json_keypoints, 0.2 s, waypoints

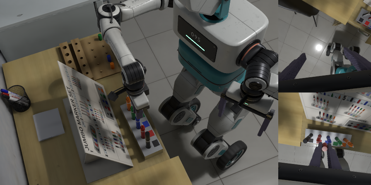R 453 31 192, -1 -1 -100, -25 -97 1, 17. L 249 330 306, 0 0 -100, 33 -94 0, 128. Base. Camera 820 625 1398, -30 -46 -84, -79 61 -6
{"right": {"points": [453.3, 32.4, 312.2, 457.2, 49.3, 192.0, 447.9, 13.6, 192.4]}, "left": {"points": [248.5, 330.5, 425.6, 273.3, 260.5, 305.8, 224.3, 400.2, 305.5]}, "base": [0.0, 0.0, 0.000]}

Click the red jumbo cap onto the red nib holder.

{"right": {"points": [456.9, 52.7, 311.1, 459.6, 62.2, 191.1, 454.6, 42.8, 191.2]}, "left": {"points": [248.4, 330.6, 425.7, 273.2, 260.4, 306.0, 224.2, 400.1, 305.4]}, "base": [0.0, 0.1, 0.000]}
